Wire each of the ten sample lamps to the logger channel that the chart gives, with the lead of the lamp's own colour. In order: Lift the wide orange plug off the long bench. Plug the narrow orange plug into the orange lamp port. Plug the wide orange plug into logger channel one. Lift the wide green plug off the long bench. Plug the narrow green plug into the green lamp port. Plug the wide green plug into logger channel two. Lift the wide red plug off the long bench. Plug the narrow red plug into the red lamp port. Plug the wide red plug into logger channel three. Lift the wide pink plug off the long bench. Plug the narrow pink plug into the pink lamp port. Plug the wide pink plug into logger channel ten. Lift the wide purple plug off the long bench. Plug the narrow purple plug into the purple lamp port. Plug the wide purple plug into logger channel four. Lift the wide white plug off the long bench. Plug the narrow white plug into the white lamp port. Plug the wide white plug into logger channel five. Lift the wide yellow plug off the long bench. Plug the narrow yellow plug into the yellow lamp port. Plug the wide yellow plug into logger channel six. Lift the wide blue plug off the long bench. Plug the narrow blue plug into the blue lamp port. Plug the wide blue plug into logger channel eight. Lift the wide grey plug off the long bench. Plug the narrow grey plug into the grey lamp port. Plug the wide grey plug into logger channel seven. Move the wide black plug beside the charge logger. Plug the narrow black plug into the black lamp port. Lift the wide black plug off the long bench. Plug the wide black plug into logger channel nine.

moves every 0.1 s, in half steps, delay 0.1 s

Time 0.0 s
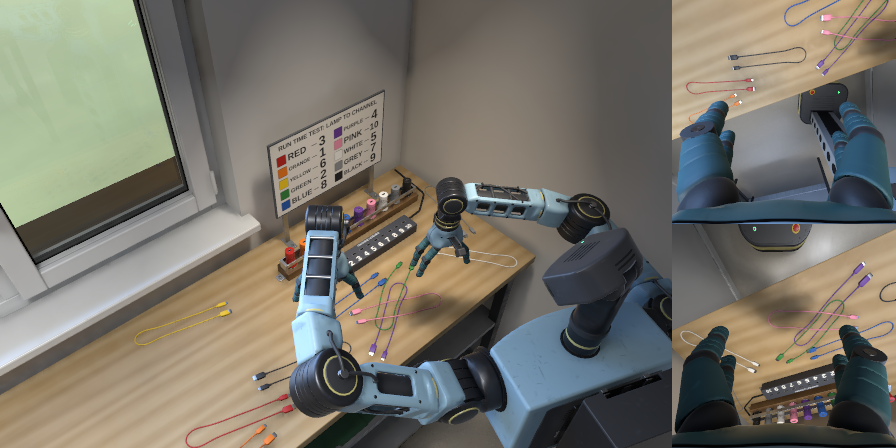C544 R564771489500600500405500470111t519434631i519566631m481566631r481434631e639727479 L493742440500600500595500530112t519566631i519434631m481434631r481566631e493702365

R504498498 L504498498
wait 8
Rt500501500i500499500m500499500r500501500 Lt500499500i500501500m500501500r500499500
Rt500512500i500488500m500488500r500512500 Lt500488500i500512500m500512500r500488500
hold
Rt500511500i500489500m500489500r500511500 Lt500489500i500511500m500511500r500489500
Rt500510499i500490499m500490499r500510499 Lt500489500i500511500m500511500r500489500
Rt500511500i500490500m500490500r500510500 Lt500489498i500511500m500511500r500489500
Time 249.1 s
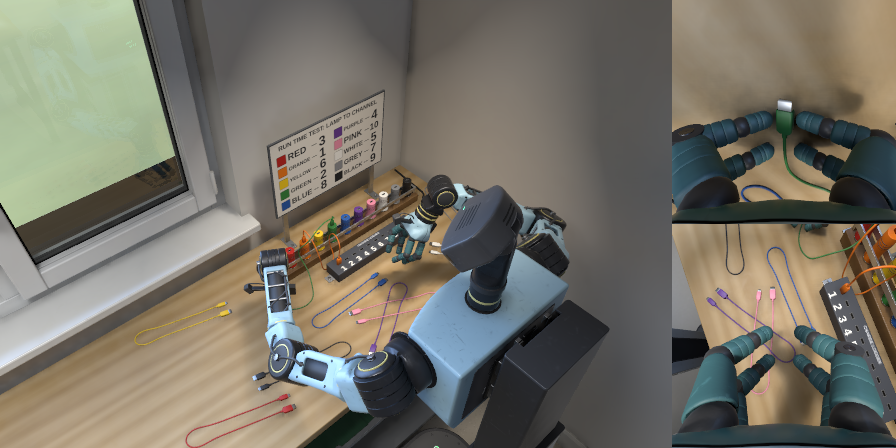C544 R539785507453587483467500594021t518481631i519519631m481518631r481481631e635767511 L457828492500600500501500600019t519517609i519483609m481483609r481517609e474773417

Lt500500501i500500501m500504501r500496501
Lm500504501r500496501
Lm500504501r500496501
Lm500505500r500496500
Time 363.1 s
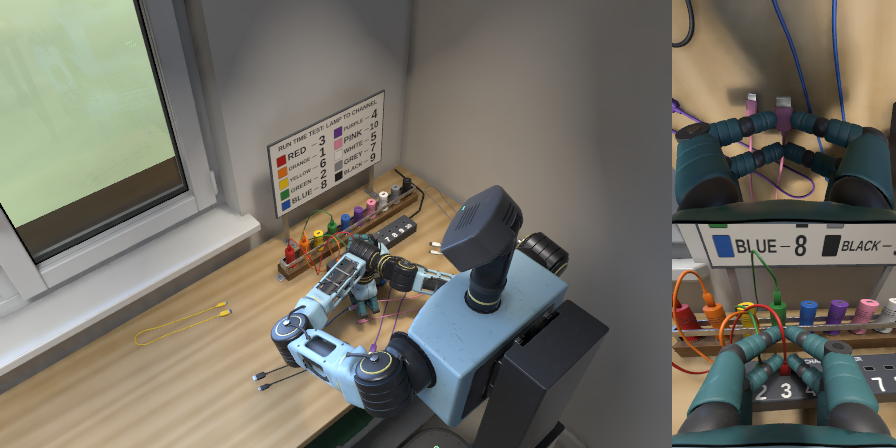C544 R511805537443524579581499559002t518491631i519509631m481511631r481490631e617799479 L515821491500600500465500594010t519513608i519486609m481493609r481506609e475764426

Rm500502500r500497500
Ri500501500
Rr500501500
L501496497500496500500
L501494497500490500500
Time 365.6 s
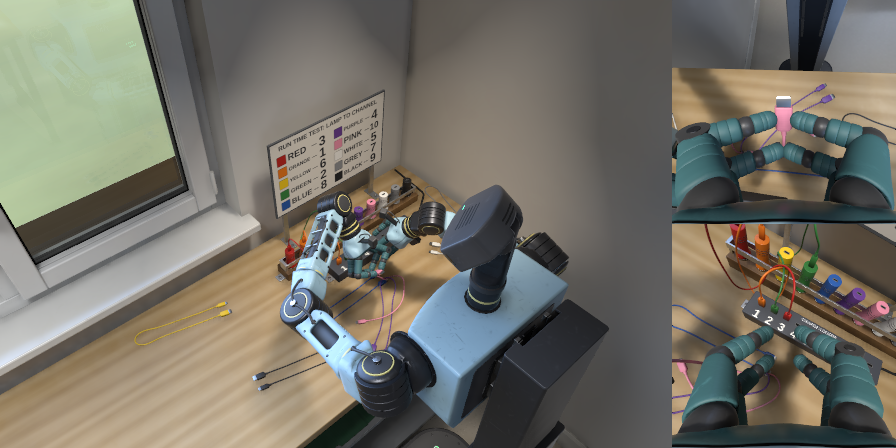C544 R528790524444577531532485594020t518482631i519519631m481519631r481481631e625785500 L524782489552577463433511427010t519513608i519486609m481493609r481506609e481754436

R556466422476404474500 L502350508471424452500
R553472426479412483500 L500342509475424452500
R546476438484430490500 L499332507480426452500
R533484458488452494500 L498324505484430452500
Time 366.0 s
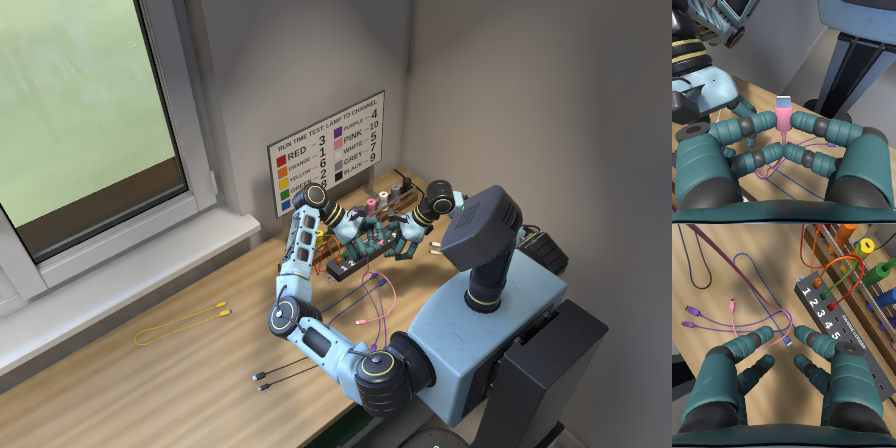C544 R536786512449586495482495598020t518482631i519519631m481519631r481481631e628779505 L525758492580556480471509405010t519513608i519486609m481493609r481506609e475754431

L496316506489434454500
L498310505495438456500e467486467
L498304505500440458500e468470475
L500302500504446461500e471458481
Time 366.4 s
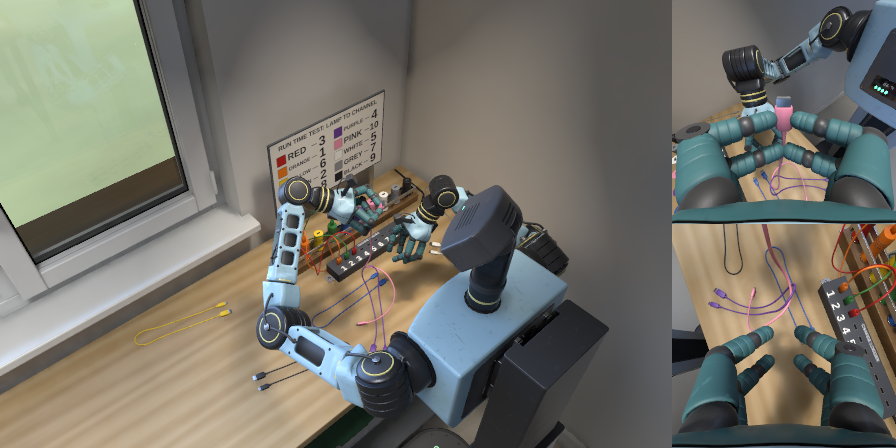C544 R540784508452587484467499595020t518482631i519519631m481519631r481481631e629778506 L525730494593536509508505400010t519513608i519486609m481493609r481506609e469753426

L501306493505452464500
L501320488506458466500
L501338484506464471500
L500358482508470474500
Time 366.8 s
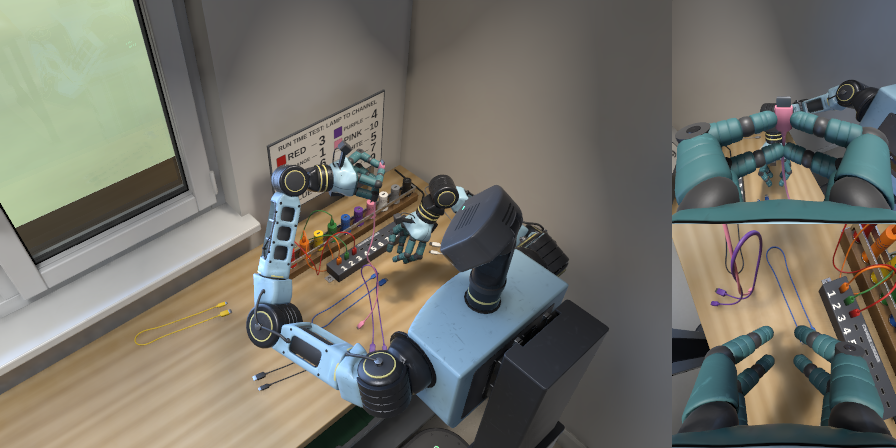C544 R540784507453587484467500594020t518482631i519519631m481519631r481481631e629778506 L525700494592519533534502406010t519513608i519486609m481493609r481506609e465746423

L500378480508476479500
L500402480508480481500
L499422479508486485500
L499448479507490488500
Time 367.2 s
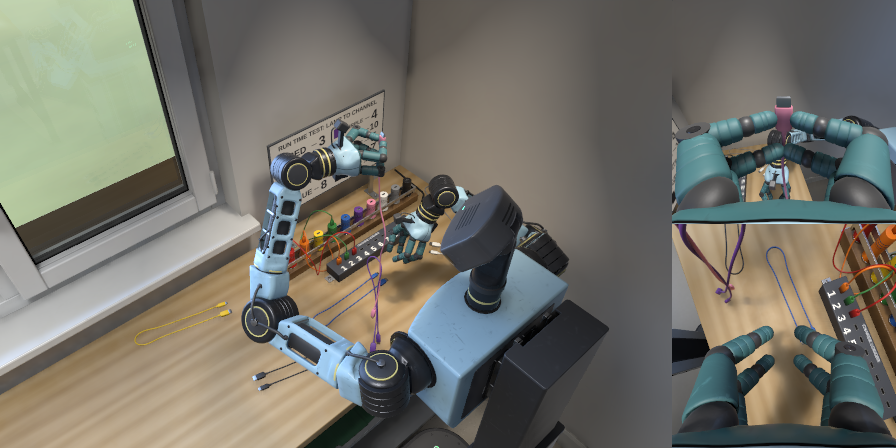C544 R540784507453587484467500594020t518482631i519519631m481519631r481481631e629778506 L525681492589507546546500411010t519513608i519486609m481493609r481506609e463738423

L498470477506494490500
L496494478
L492514475504498494500
L488536475
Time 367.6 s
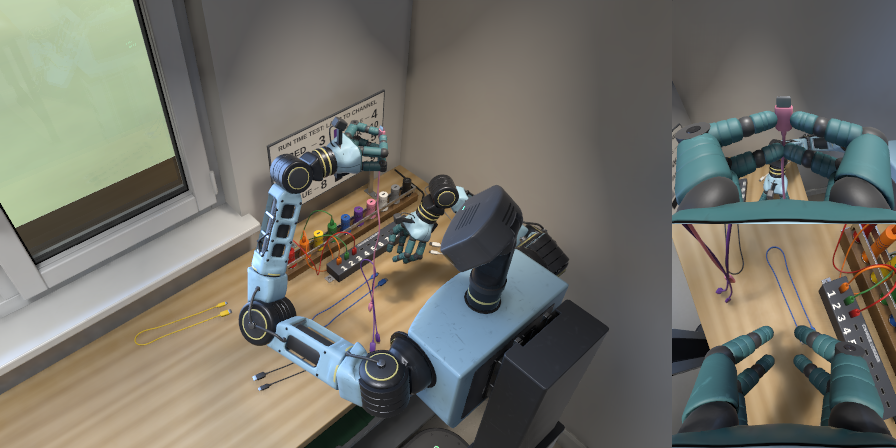C544 R540784508453587484467500594020t518482631i519519631m481519631r481481631e629778506 L525676489587501549549500413010t519513608i519486609m481493609r481506609e462738421

L483552473
L474562473
L467566472e485552454
L457564470e488554451
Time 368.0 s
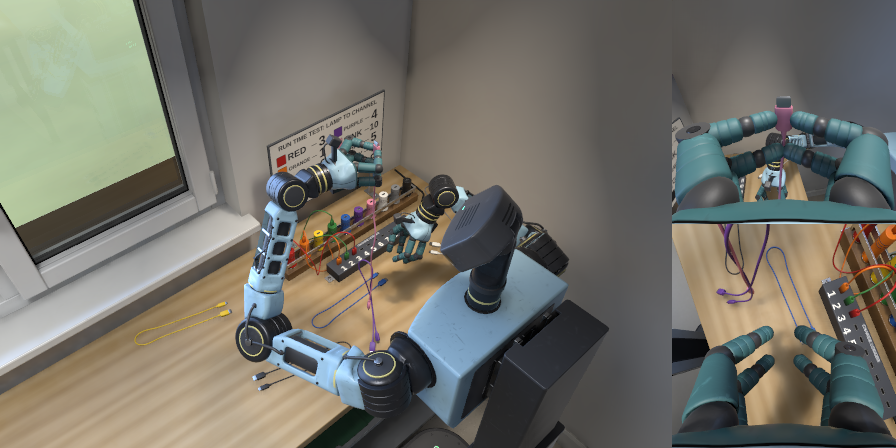C544 R540784507453587484467500594020t518482631i519519631m481519631r481481631e629778506 L521684485587499549549500413010t519513608i519486609m481493609r481506609e460745416

L451560466e489548448
L442556461
L436552457
L428546455
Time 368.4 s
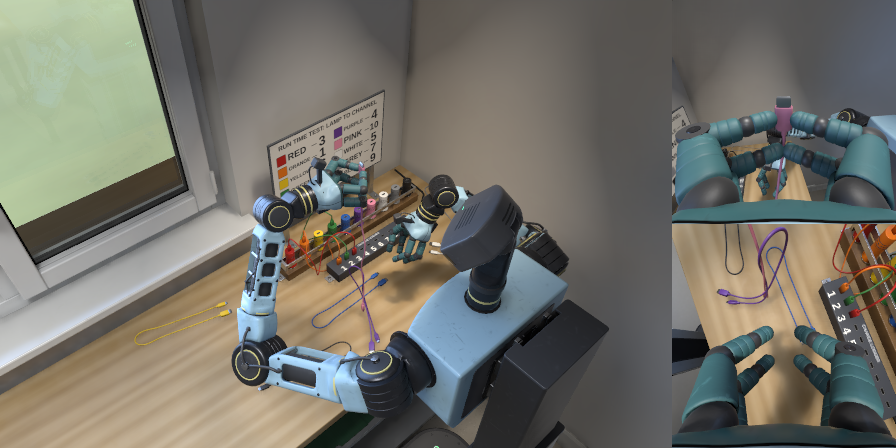C544 R539784507453587484467500594020t518482631i519519631m481519631r481481631e629777506 L513694480587499550550500413010t519513608i519486609m481493609r481506609e458754408

L421540451
L416536449
L415532447
R500506491499496503500 L416530449
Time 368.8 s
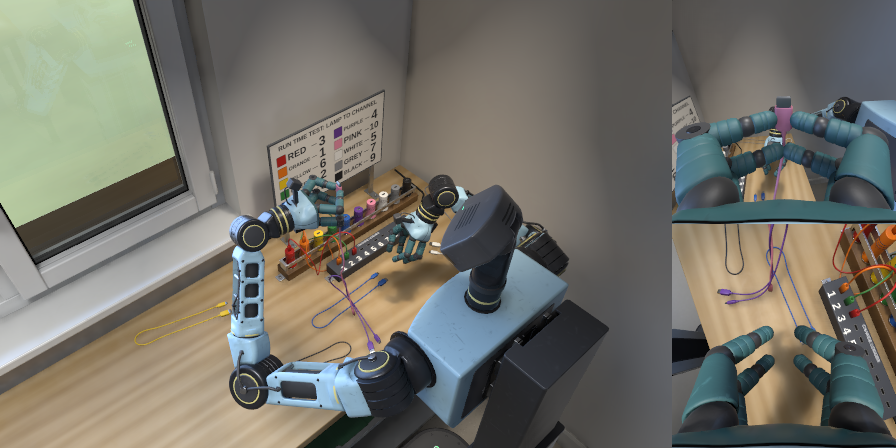C544 R539784507453587484467500594020t518482631i519519631m481519631r481481631e629777506 L501700473587499550550500413010t519513608i519486609m481493609r481506609e457760399

R500518482497494508500 L421526451
R498542463491486518500 L428524455
R497570442485478529500 L436520459
R489586430483474535500 L444518465
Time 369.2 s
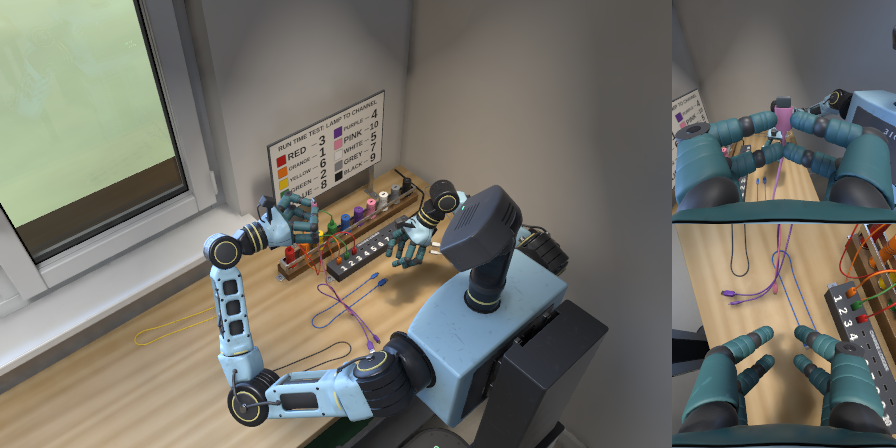C544 R539788504449584479463500593020t518482631i519519631m481519631r481481631e631779504 L488705466587499550550500413010t519513608i519486609m481493609r481506609e456762392

R481590427485476534500 L452516469
R470580437490484525500 L462516476
R460566448 L471516481
R458550462 L479514488
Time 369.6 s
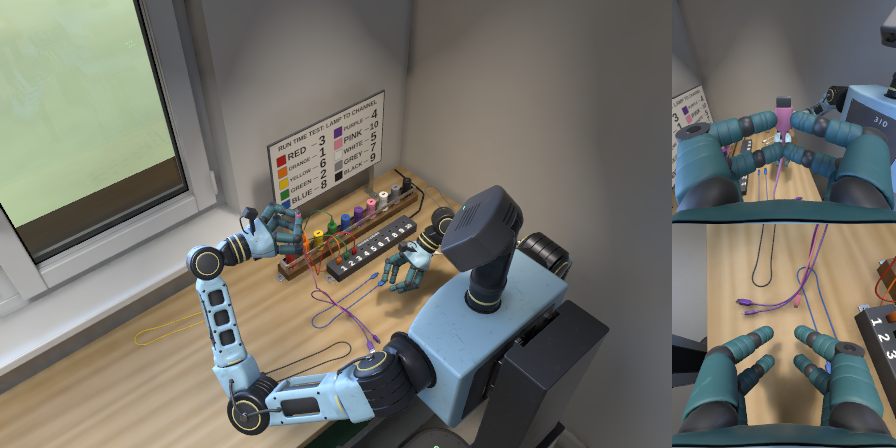C544 R535801493439572466452500588020t518482631i519519631m481519631r481481631e638785492 L480708461587499549549500413010t519513608i519486609m481493609r481506609e456763388

R465534472499498503500 L487512491
R477522484
L501506497
L504504498
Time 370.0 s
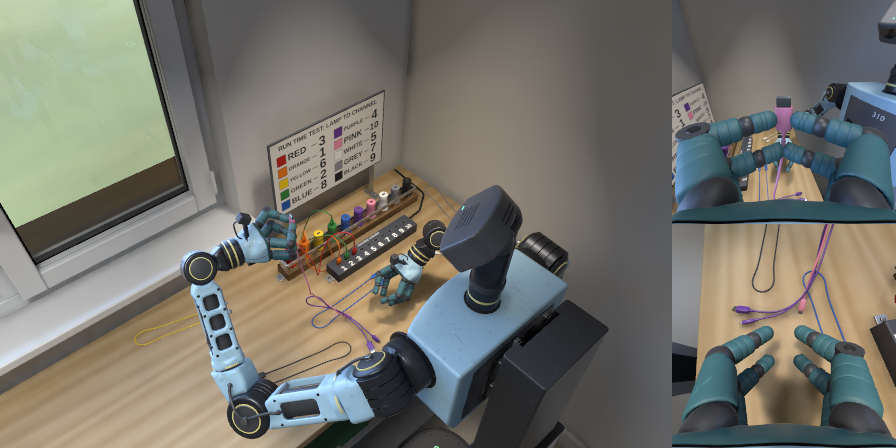C544 R529807489439571465451500587020t518482631i519519631m481519631r481481631e635789490 L478710460587499549549500413010t519513608i519486609m481493609r481506609e456764386

hold
hold
hold
hold
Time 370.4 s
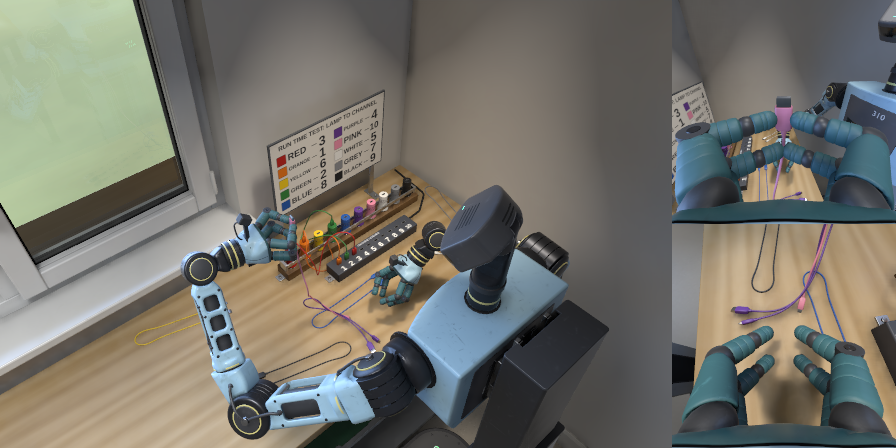C544 R529807489439571465451500587020t518482631i519519631m481519631r481481631e634789489 L478710460587500549549500413010t519513608i519486609m481493609r481506609e457764386

hold
hold
R503500501 L504498498
hold
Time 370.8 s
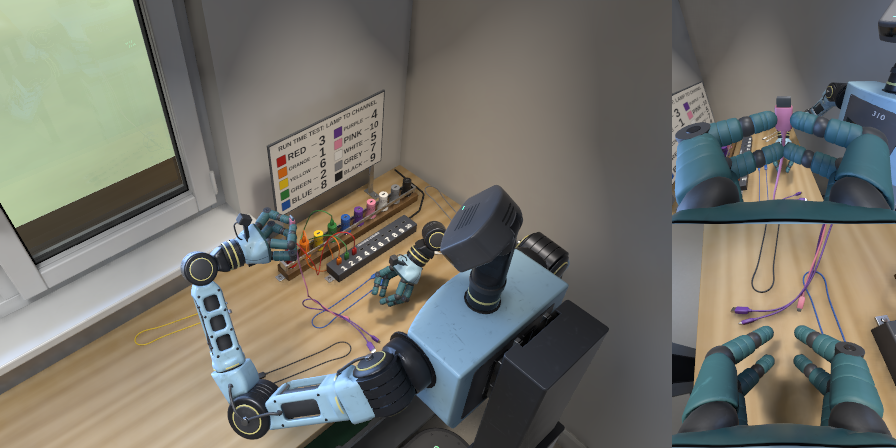C544 R529807489439571465451500587020t518482631i519519631m481519631r481481631e634789489 L478710460587500549549500413010t519513608i519486609m481493609r481506609e457764386

hold
hold
hold
hold
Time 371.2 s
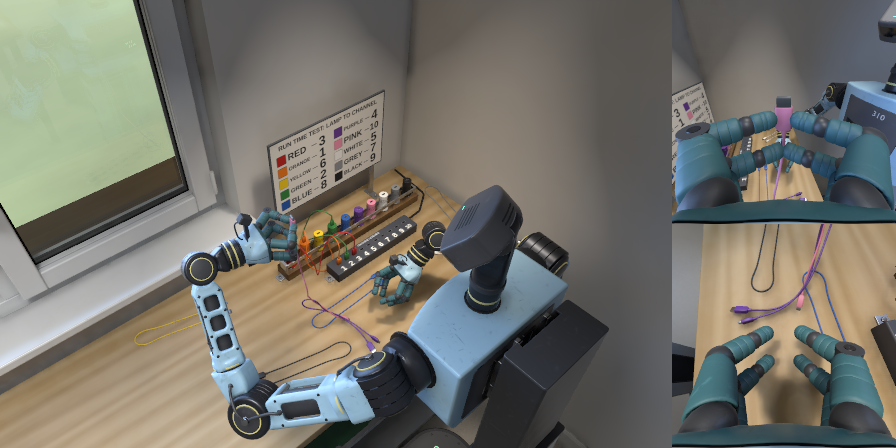C544 R529807489439571465451500587020t518482631i519519631m481519631r481481631e634789489 L478710460587500549549500413010t519513608i519486609m481493609r481506609e457764386

hold
hold
hold
hold
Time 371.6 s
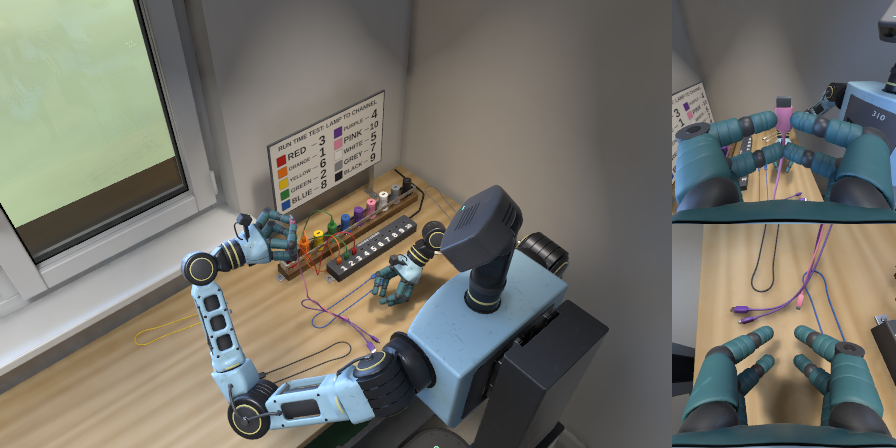C544 R529807489439571465451500587020t518482631i519519631m481519631r481481631e634789489 L478710460587500549549500413010t519513608i519486609m481493609r481506609e457764386

hold
hold
hold
hold
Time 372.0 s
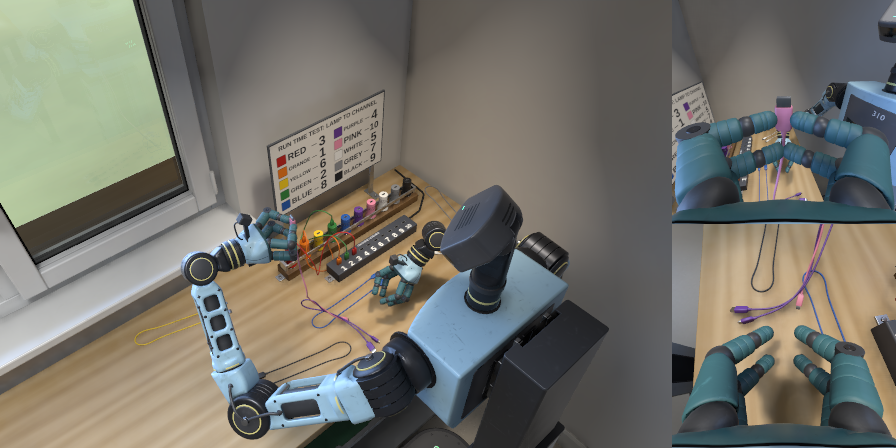C544 R529807489439571465451500587020t518482631i519519631m481519631r481481631e634789489 L478710460587500549549500413010t519513608i519486609m481493609r481506609e457764386

hold
hold
hold
hold
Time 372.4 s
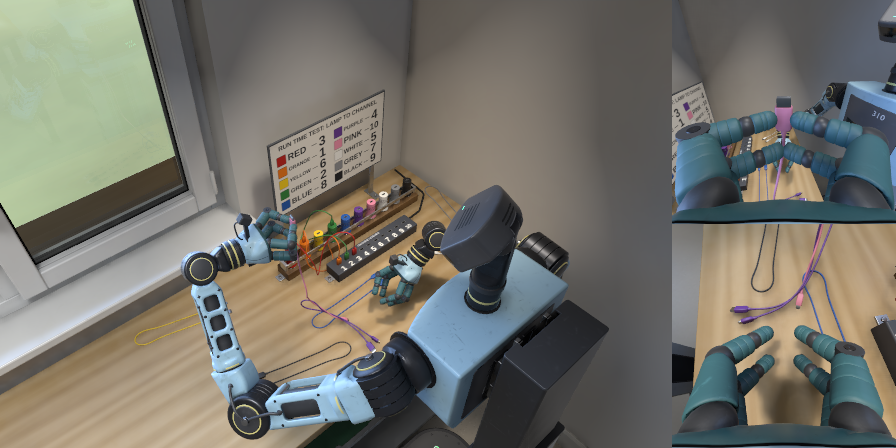C544 R529807489439571465451500587020t518482631i519519631m481519631r481481631e634789489 L478710460587500549549500413010t519513608i519486609m481493609r481506609e457764386

hold
hold
hold
hold
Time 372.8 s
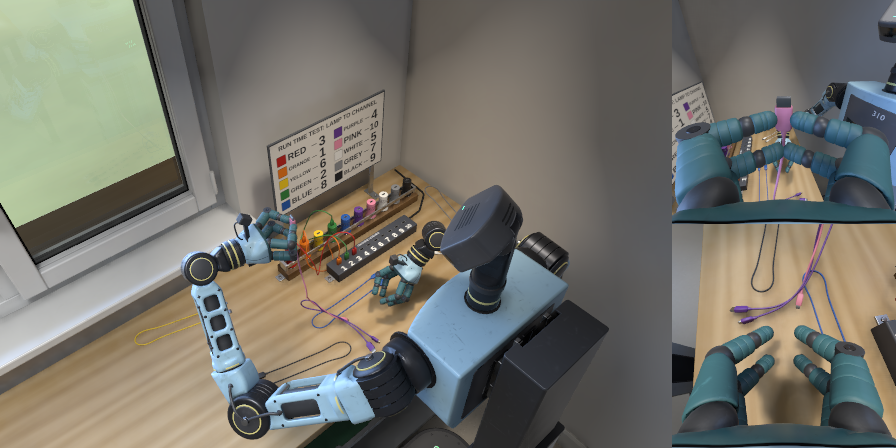C544 R529807489439571465451500587020t518482631i519519631m481519631r481481631e634789489 L478710460587500549549500413010t519513608i519486609m481493609r481506609e457764386

hold
hold
hold
hold
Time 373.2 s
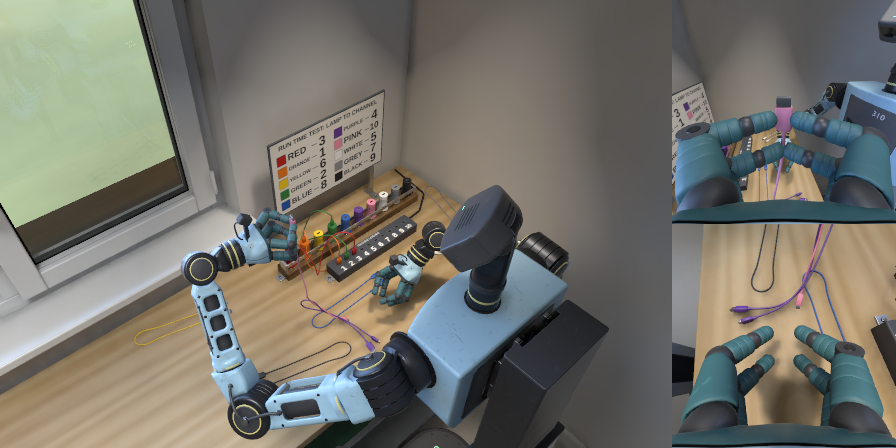C544 R529807489439571465451500587020t518482631i519519631m481519631r481481631e634789489 L478710460587500549549500413010t519513608i519486609m481493609r481506609e457764386

hold
hold
hold
hold
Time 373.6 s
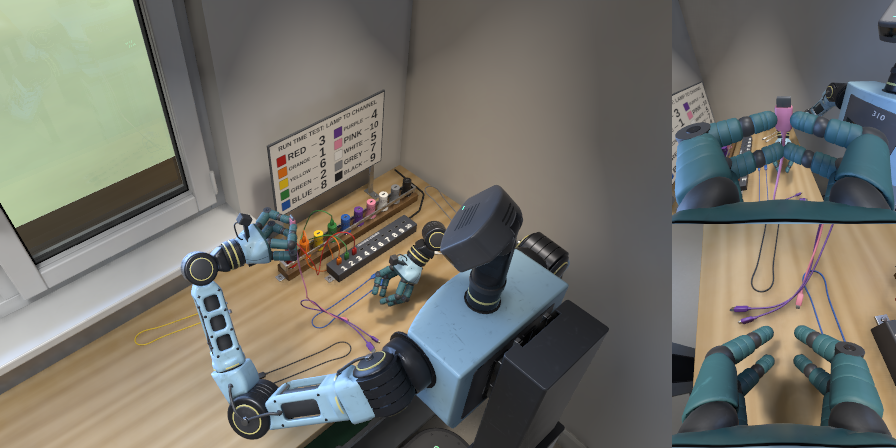C544 R529807489439571465451500587020t518482631i519519631m481519631r481481631e634789489 L478710460587500549549500413010t519513608i519486609m481493609r481506609e457764386

hold
hold
hold
hold
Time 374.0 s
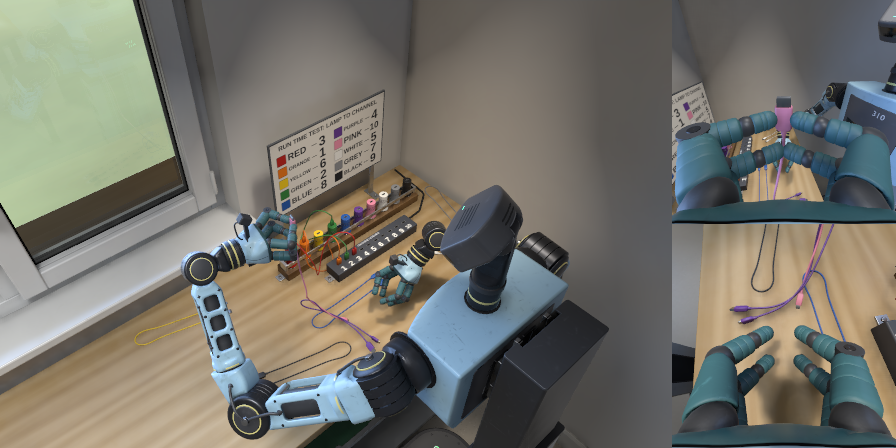C544 R529807489439571465451500587020t518482631i519519631m481519631r481481631e634789489 L478710460587500549549500413010t519513608i519486609m481493609r481506609e457764386

hold
hold
hold
hold
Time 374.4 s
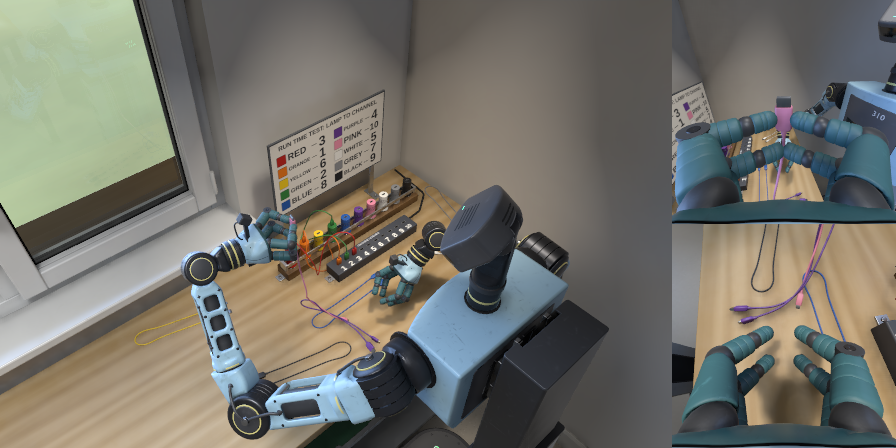C544 R529807489439571465451500587020t518482631i519519631m481519631r481481631e634789489 L478710460587500549549500413010t519513608i519486609m481493609r481506609e457764386

hold
hold
hold
R505494496498502505500
